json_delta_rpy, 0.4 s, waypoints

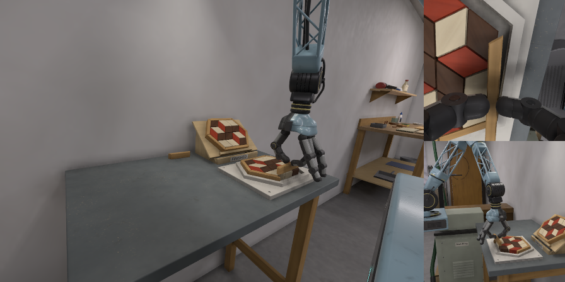R 431 -305 74, 1 0 -100, -100 7 -1, 6, tips 0 -18 158, 30 95 175, 0 12 160, -30 103 173. Base. Camera 183 343 295, 68 -69 -24, -70 -71 7

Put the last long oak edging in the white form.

{"arm": {"position": {"x": -10.6, "y": -11.3, "z": -1.4}, "rotation": {"roll": 0.0, "pitch": 0.1, "yaw": -4.0}, "grip": 0.00, "thumb": {"thumb_x": 0.0, "thumb_y": 4.8, "thumb_z": -2.5}, "index": {"index_x": 0.0, "index_y": -0.4, "index_z": 0.2}, "middle": {"middle_x": 0.0, "middle_y": -6.6, "middle_z": -3.8}, "ring": {"ring_x": 0.0, "ring_y": 4.9, "ring_z": -3.3}}}
